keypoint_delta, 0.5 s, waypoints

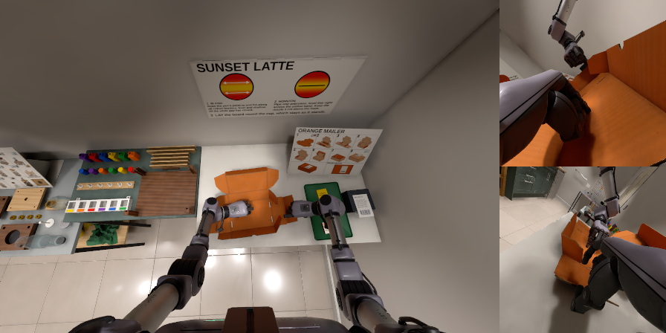R 220 916 93, -19 98 0, -98 -19 0, 27, tips 16 19 107, 24 77 110, 5 44 74, -11 40 66, -27 37 60. L 1 963 115, 51 84 17, -85 53 -9, 0, tips 21 -44 80, 20 -46 124, 5 -44 74, -11 -40 66, -27 -37 60. Base. Camera 976, 0 93 36, 100 0 0

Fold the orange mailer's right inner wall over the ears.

R491502494500502499492498500t501499501i500501501m500500500r500500499l500500500 L499513492494502501495503501t500500500i499513494m500500500r500500500l500500500 B500500500
